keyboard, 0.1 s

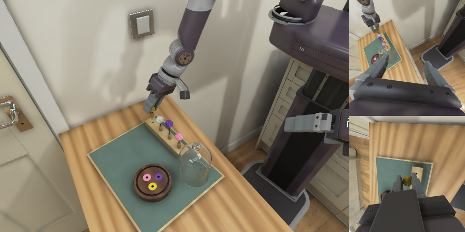R -88 540 572, -47 87 -13, 51 39 77, 27. L 275 352 299, -29 73 62, 93 37 0, 94. Camera 651, -1 71 70, 100 1 0

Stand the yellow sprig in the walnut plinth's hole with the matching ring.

R> d1 r2 s20 q3 x2
